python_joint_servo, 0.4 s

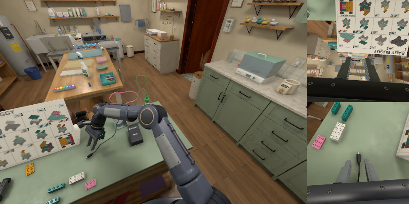R joints -20 73 21 50 -3 69 91, 506 193 75, -31 48 -82, 84 54 0, 30. L joints -60 -34 -54 104 -53 44 7, 459 423 350, 83 -1 -56, 1 100 0, 30. Torso joints 527. Base. Camera 54 -25 692, 73 -24 -64, -32 -95 0
right.servo_j([-0.353, 1.279, 0.373, 0.877, -0.059, 1.206, 1.583])
right.gripper.move(0.030)
left.servo_j([-1.053, -0.598, -0.934, 1.815, -0.925, 0.766, 0.120])
left.gripper.move(0.030)
torso.move(0.527)
base.move(0.000, 0.000, 0.000)

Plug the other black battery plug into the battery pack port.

left.servo_j([-1.050, -0.593, -0.928, 1.818, -0.924, 0.765, 0.126])
